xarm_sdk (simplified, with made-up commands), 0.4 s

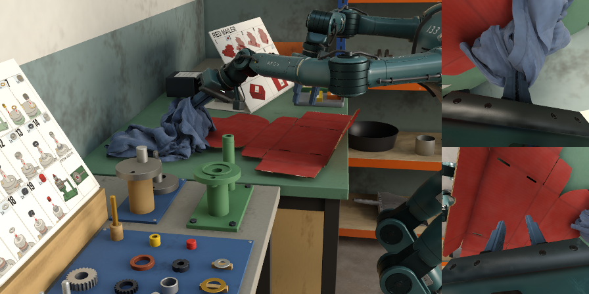R 442 126 129, 17 6 -98, 83 52 18, 40. L 741 181 117, 78 -14 -61, 52 70 50, 3. Base. Camera 310 1572 523, 23 -91 -34, -97 -24 -3
right.set_servo_cartesian([441.9, 125.6, 128.6, 169.6, 2.0, 121.7])
right.set_gripper_position(309)
left.set_servo_cartesian([740.7, 180.6, 117.1, 141.1, 37.9, 117.0])
left.set_gripper_position(23)
base.move(0.0, 0.0, 0.0)

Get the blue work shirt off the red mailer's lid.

right.set_servo_cartesian([359.5, 145.2, 122.1, 178.2, -12.3, 87.4])
left.set_servo_cartesian([740.8, 180.5, 117.1, 141.0, 37.9, 117.0])
left.set_gripper_position(3)
